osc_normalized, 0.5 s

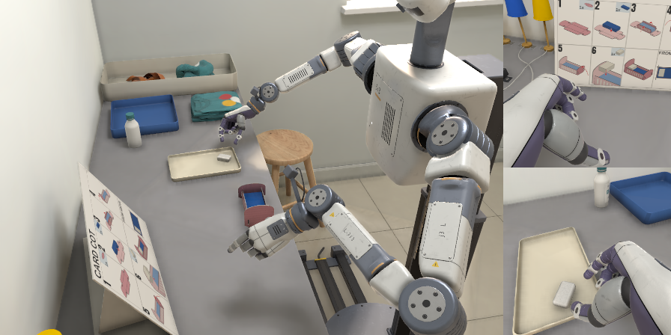R 463 -510 65, 32 55 -77, 86 -51 -1, 23, tips 15 20 125, 15 73 125, 6 43 75, -10 40 66, -21 39 59. L 489 119 142, 36 -53 -77, -86 -51 -5, 56, tips 15 2 124, 15 -95 126, 6 -44 74, -10 -40 66, -22 -39 59. Base. Camera 601 970 917, -12 -83 -55, -99 16 -2

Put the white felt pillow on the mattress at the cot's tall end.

[0.000, 0.000, 0.000, 0.000, 0.000, 0.000, 0.52, 0.000, 0.000, 0.000, 0.000, 0.000, 0.000, 0.000, 0.000, 0.000, 0.000, 0.000, 0.000, 0.000, 0.000, 0.000, 0.142, 0.686, 0.108, -0.196, -0.081, 0.292, -0.18, 0.000, 0.000, 0.000, 0.000, 0.000, 0.000, 0.000, 0.000, 0.000, 0.000, 0.000, 0.000, 0.000, 0.000, 0.000, 0.000, 0.000, 0.000]
